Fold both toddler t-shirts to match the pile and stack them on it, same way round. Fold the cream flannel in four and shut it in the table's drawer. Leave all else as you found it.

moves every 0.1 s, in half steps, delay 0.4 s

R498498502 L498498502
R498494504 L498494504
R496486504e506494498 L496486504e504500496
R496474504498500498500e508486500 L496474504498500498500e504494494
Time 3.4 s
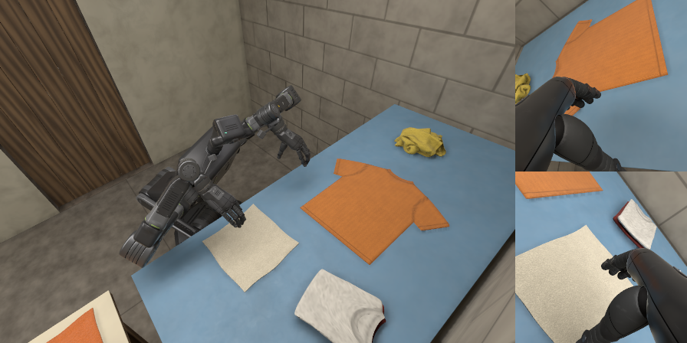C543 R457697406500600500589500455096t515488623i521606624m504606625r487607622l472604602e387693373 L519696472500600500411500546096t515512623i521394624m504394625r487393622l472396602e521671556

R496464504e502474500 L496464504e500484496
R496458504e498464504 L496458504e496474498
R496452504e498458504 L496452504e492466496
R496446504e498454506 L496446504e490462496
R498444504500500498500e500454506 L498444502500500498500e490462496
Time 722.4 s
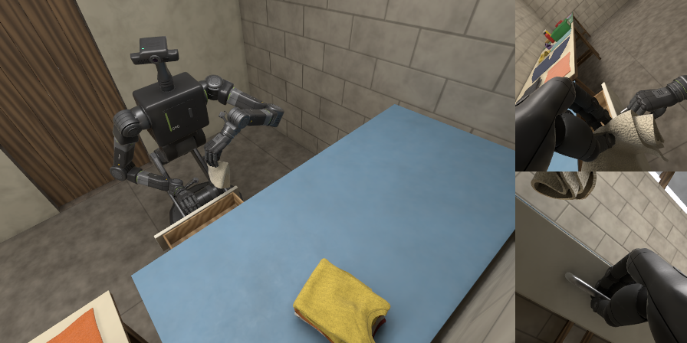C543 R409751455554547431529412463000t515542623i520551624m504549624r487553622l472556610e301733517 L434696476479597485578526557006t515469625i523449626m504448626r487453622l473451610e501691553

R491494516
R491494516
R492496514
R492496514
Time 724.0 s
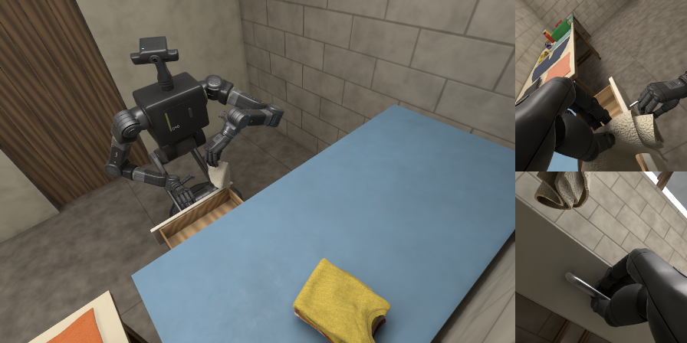C543 R403751463554547431529412463000t515542623i520551624m504549624r487553622l472556610e295729520 L434696476479597485578526557006t515469625i523449626m504448626r487453622l473451610e501691553

R491494516
R492494516
R492496516500502498500
R492496516
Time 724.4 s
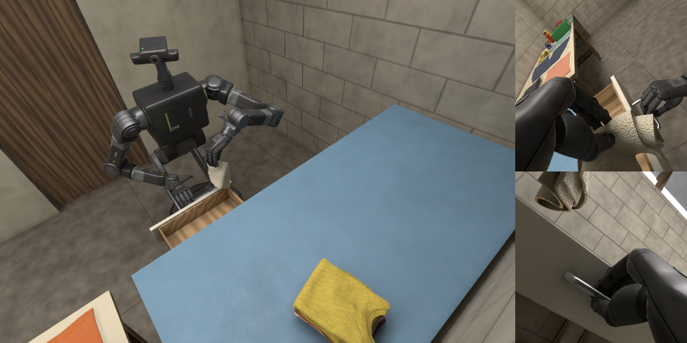C543 R401751465554547430529412463000t515542623i520551624m504549624r487553622l472556610e293728520 L434696476479597485578526557006t515469625i523449626m504448626r487453622l473451610e501691553

R492494516
R492494516
R492494514
R492494514
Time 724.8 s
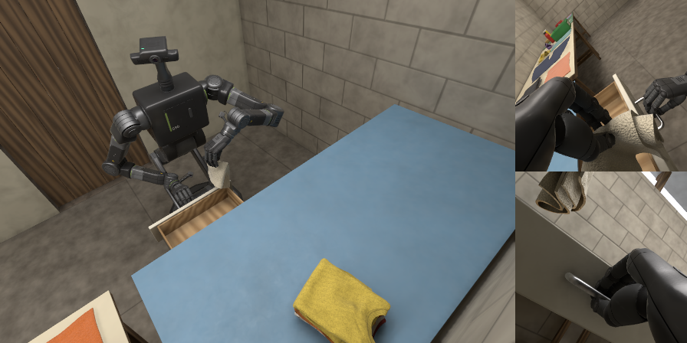C543 R400751467554547430529412463000t515542623i520551624m504549624r487553622l472557610e292727521 L434696476479597485578525557006t515469625i523449626m504448626r487453622l473451610e501691553

R492494516
R492496516
R492496516
R492494516
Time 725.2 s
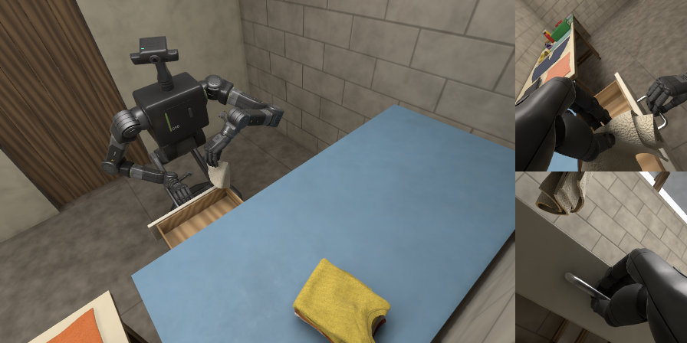C543 R398751468554547430529412463000t515542623i520551624m504549624r487553622l472557610e291725522 L434696476479597485578526557006t515469625i523449626m504448626r487453622l473451610e501691553

R492494516
R492494516
R492494516
R494494514
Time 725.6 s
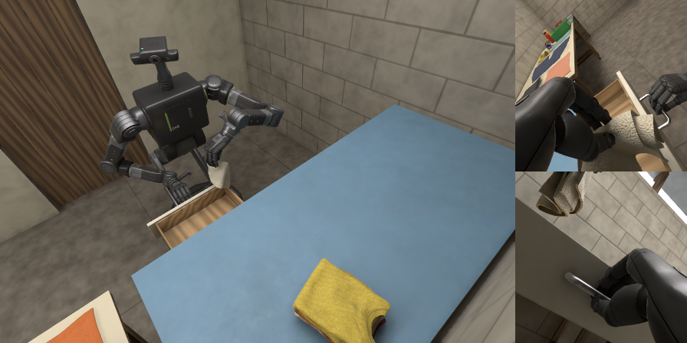C543 R397751470554547430529412463000t515542623i520551624m504549624r487553622l472557610e290724522 L434696476479597485578526557006t515469625i523449626m504448626r487453622l473451610e501691553

hold
hold
hold
R500494506 L498498494
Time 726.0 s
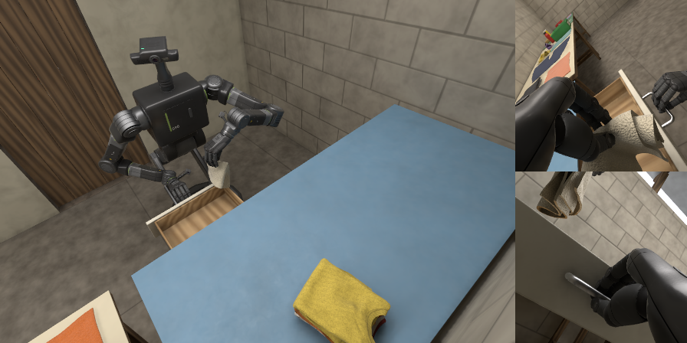C543 R395751472554547430529412463000t515542623i520551624m504549624r487553622l472557610e288723523 L434696476479597485578525557006t515469625i523449626m504448626r487453622l473451610e501691553

L494498486
L491498480
L491498478
L491498474
L489498472
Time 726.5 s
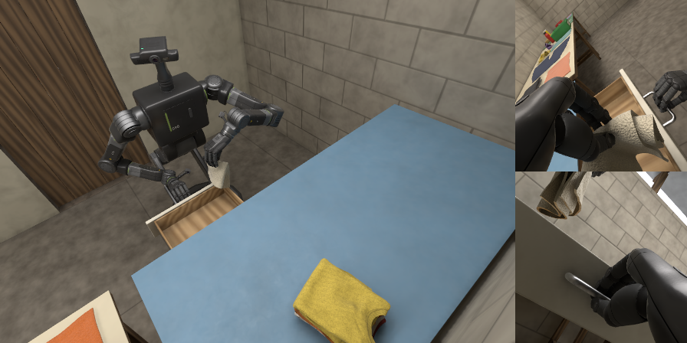C543 R395751473554547430529412463000t515542623i520551624m504549624r487553622l472557610e288723523 L434696476479597485578525557006t515469625i523449626m504448626r487453622l473451610e500691551

L487498470
L485498468
L485500466
L483500465
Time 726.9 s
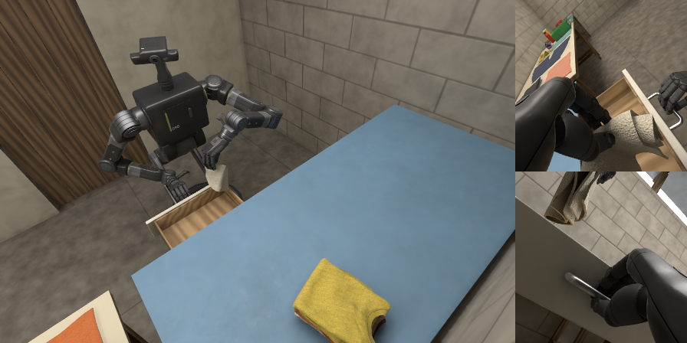C543 R395751473554547430529412463000t515542623i520551624m504549624r487553622l472557610e288723523 L432696470479597485578525557006t515469625i523449626m504448626r487453622l473451610e498691546

L483500465
L481498463
L479498463
L477498461498502500500
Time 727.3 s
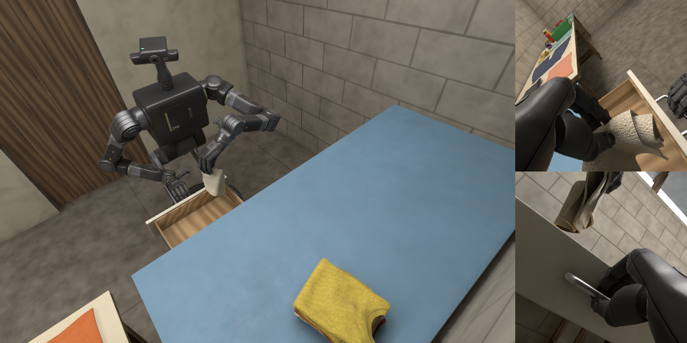C543 R395751473554547430529412463000t515542623i520551624m504549624r487553622l472557610e288723523 L429696464479597485578525557006t515469625i523449626m504448626r487453622l473451610e495690540

L477500463
L477502463
L475502463
L473500461
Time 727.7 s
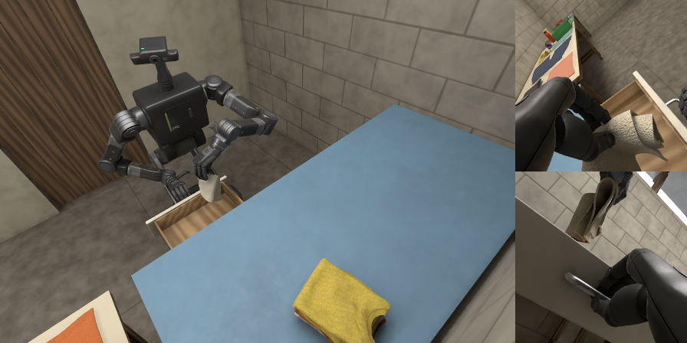C543 R395751473554547430529412463000t515542623i520551624m504549624r487553622l472557610e288723523 L424696456479597485578525557006t515469625i523449626m504448626r487453622l473451610e490689533

L471502461
L469504461
L467510463
L467512461
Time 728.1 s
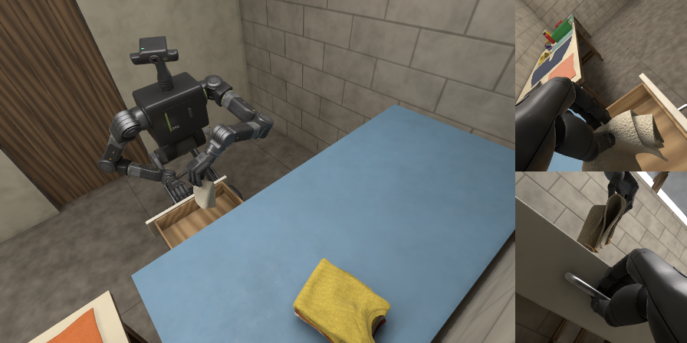C543 R395751473554547430529412463000t515542623i520551624m504549624r487553622l472557610e288723523 L419697448479597485579526556006t515469625i523449626m504448626r487453622l473451610e485688526

L467514461
L467516463
L469518469e469494475
L473520473e477488479
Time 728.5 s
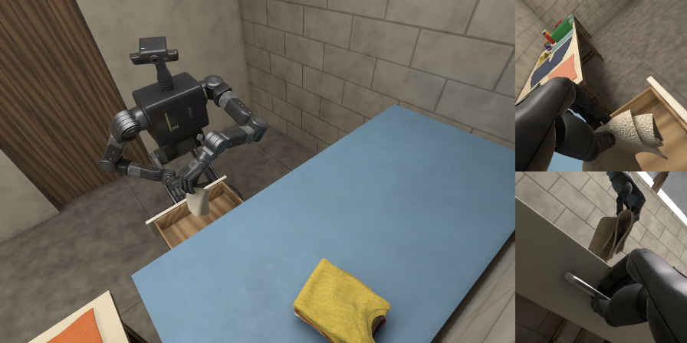C543 R395751473554547430529412463000t515542623i520551624m504549624r487553622l472557610e288723523 L412699439479597485579526556006t515469625i523449626m504448626r487453622l473451610e478688519

L479518479e488480484
L483520483e492480488
L486522486e496482490
L488526490498502500500e496484492
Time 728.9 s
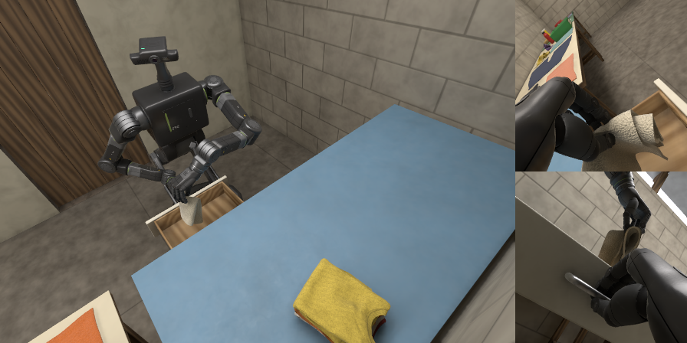C543 R395751473554547430529412463000t515542623i520551624m504549624r487553622l472557610e288723523 L406703432479597486579525556006t515469625i523449626m504448626r487453622l473451610e472686515

L490530492e498486494
L492530494e498488494
L494532494500500500500e498490494
L494530496e496492494
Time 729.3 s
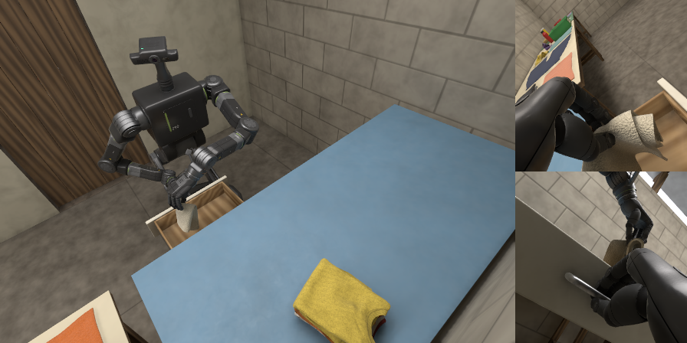C543 R395751473554547430529412463000t515542623i520551624m504549624r487553622l472557610e288723523 L403707428479597485579526556006t515469625i523449626m504448626r487453622l473451610e471683513

L496530498e496496496
L498528500e496500498
L498524500e496500498
L500520500e498500498
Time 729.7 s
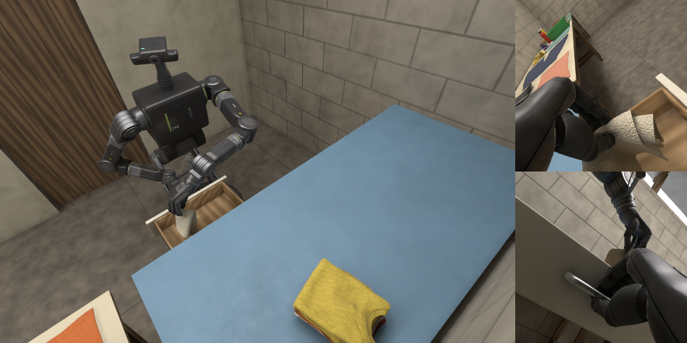C543 R395751473554547430529412463000t515542623i520551624m504549624r487553622l472557610e288723523 L401714427479597485579526555006t515469625i523449626m504448626r487453622l473451610e470681512

L500512502e498500498
hold
hold
hold
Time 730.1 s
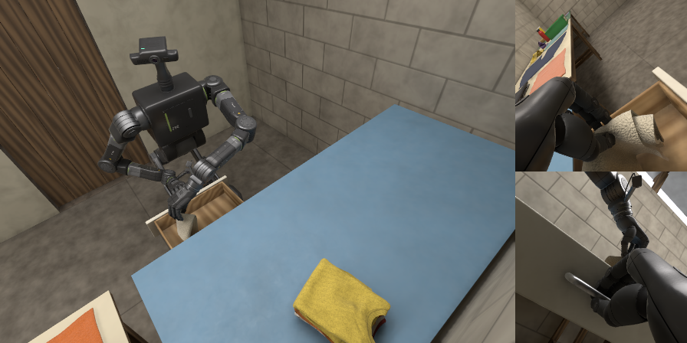C543 R395751473554547430529412463000t515542623i520551624m504549624r487553622l472557610e288723523 L400720426479597485579526555006t515469625i523449626m504448626r487453622l473451610e470681511

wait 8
L498500500498500502500
L496502498498500504500e496500498
L492506496496500506500e496500498
L492508494494500506500e496502498
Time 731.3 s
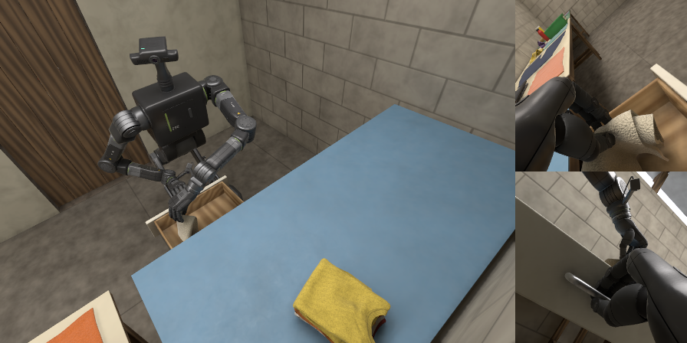C543 R395751473554547430529412463000t515542623i520551624m504549624r487553622l472557610e288723523 L400721426479597485579526555006t515469625i523449626m504448626r487453622l473451610e470681511

L494512494494500506500
L494512494494500508500
L494512496494500510500
L494514498492500510500
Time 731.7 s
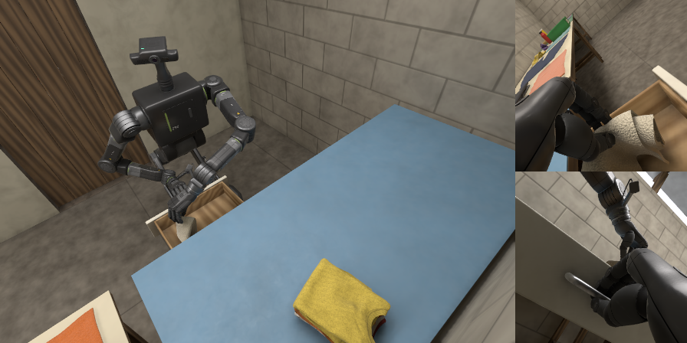C543 R395751473554547430529412463000t515542623i520551624m504549624r487553622l472557610e288723523 L398723424475595482578530555006t515469625i523448626m504448626r487453622l473451610e469681511

L496514498492500510500
L500516500492500510500e498526510
L502520502492500510500e502522510
L506524506494500508500e504520512
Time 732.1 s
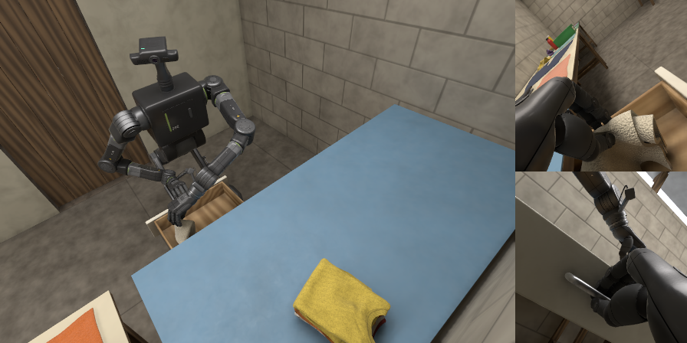C543 R395751473554547430529412463000t515542623i520551624m504549624r487553622l472557610e288723523 L397726423470593479576536553006t515469625i523448626m504448626r487453622l473451610e468687512

L508522508494500506500
L508516510494500506500
L510512512
L514506514
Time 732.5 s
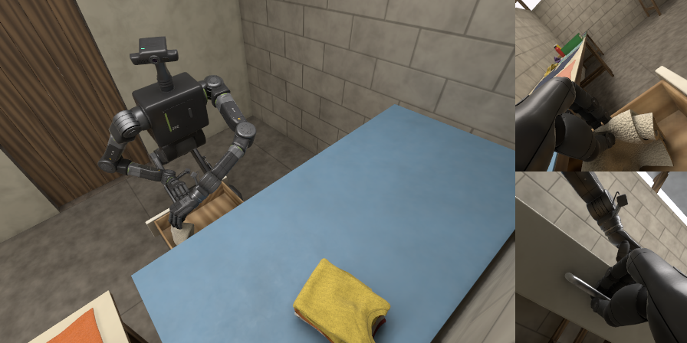C543 R395751473554547430529412463000t515542623i520551624m504549624r487553622l472557610e288723523 L397730423464590475574544552006t515469625i523448626m504448627r487453622l473451610e468692514

L518502515
L521500519
L523500519
L523500519
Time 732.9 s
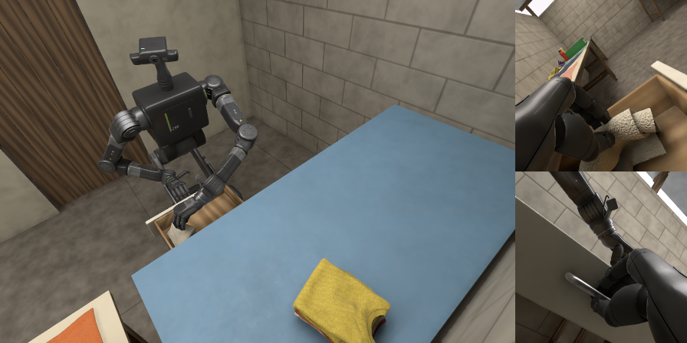C543 R395751473554547430529412463000t515542623i520551624m504549624r487553622l472557610e288723523 L399733425462588473572547551006t515469625i523448626m504448627r487453622l473451610e470695517

L521500517
L519502517
L519502517
L519502517
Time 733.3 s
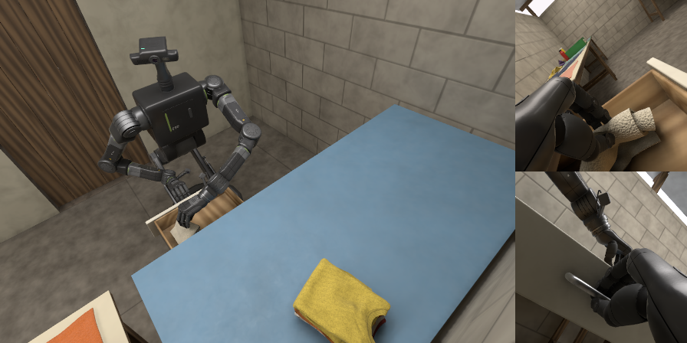C543 R395751473554547430529412463000t515542623i520551624m504549624r487553622l472557610e288723523 L403733428462588473572547551006t515469625i523448626m504448627r487453622l473451610e474696521

L516500515
L516502513
L514502514
L514502514
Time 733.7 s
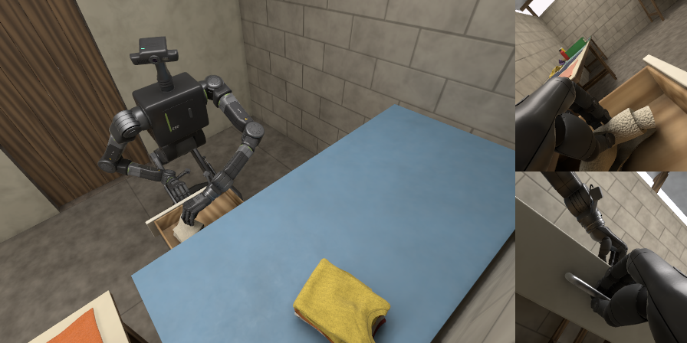C543 R395751473554547430529412463000t515542623i520551624m504549624r487553622l472557610e288723523 L407734431462588473572547550006t515469625i523448626m504448627r487453622l473451610e477697524

L512500512
L512498512
L510498510e510494506
L508500508
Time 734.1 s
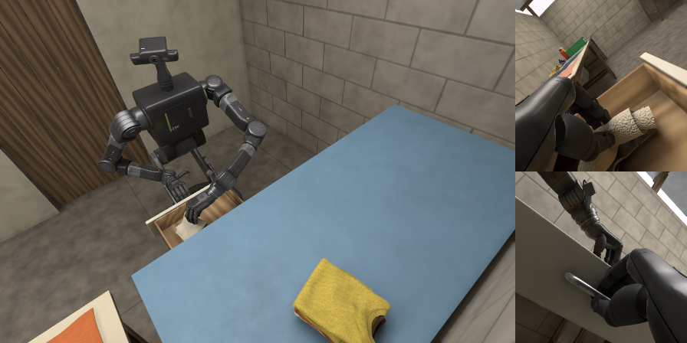C543 R395751473554547430529412463000t515542623i520551624m504549624r487553622l472557610e288723523 L410735433462588473572547551006t515469625i523448626m504448627r487453622l473451610e479698526

L506500506
hold
L502496502
hold
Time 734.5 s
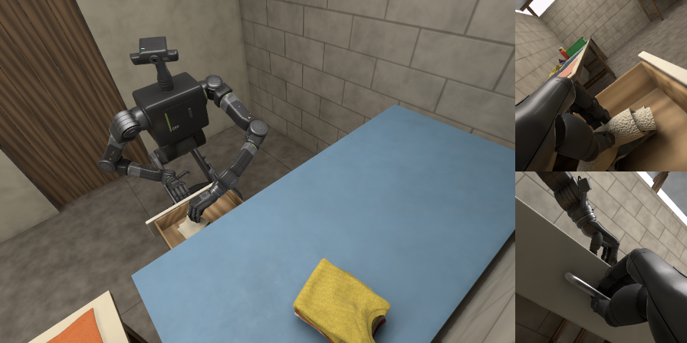C543 R395751473554547430529412463000t515542623i520551624m504549624r487553622l472557610e288723523 L412735435462588473572547550006t515469625i523448626m504448627r487453622l473451610e481698528

hold
L500498502
hold
hold
